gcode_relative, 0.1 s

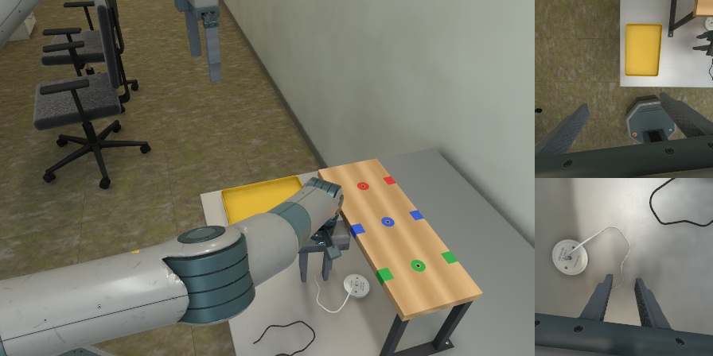R 772 -156 17, 2 0 -100, -93 36 -2, 40. L 669 216 416, 0 0 -100, 0 -100 0, 128. Camera 450 -596 807, 31 68 -67, 91 -42 -1

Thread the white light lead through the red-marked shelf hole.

T1 G91 G1 X-0.1 Y0.0 Z-2.1
